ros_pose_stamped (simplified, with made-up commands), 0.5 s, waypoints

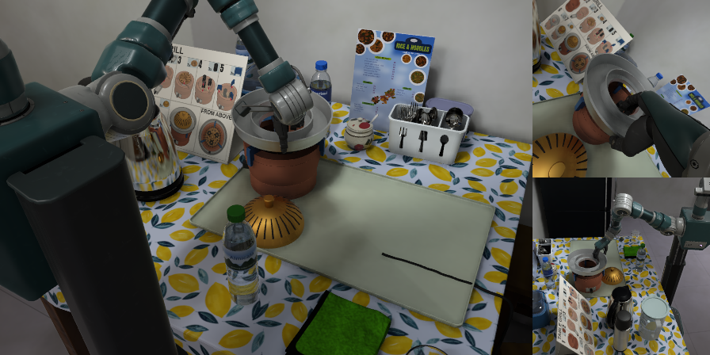R 55 -591 209, 9 -12 -99, 64 -75 14, 43, tips 16 19 124, 24 77 126, 7 77 125, -10 43 56, -22 42 51. Base. Camera -560 183 845, 53 -60 -60, -77 -63 -4
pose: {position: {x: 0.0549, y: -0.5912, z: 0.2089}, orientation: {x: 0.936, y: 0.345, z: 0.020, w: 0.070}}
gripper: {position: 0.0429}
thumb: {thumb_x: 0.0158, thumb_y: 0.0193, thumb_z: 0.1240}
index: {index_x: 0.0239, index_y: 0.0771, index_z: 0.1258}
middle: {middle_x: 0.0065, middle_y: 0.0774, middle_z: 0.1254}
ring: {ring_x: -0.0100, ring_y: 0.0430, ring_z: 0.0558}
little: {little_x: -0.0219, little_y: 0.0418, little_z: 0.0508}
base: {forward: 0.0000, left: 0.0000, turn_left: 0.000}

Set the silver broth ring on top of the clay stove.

pose: {position: {x: 0.0554, y: -0.5921, z: 0.1986}, orientation: {x: 0.937, y: 0.346, z: 0.000, w: 0.052}}
gripper: {position: 0.0284}
thumb: {thumb_x: 0.0180, thumb_y: 0.0494, thumb_z: 0.1151}
index: {index_x: 0.0224, index_y: 0.0585, index_z: 0.1217}
middle: {middle_x: 0.0056, middle_y: 0.0610, middle_z: 0.1204}
ring: {ring_x: -0.0101, ring_y: 0.0432, ring_z: 0.0557}
little: {little_x: -0.0216, little_y: 0.0418, little_z: 0.0507}
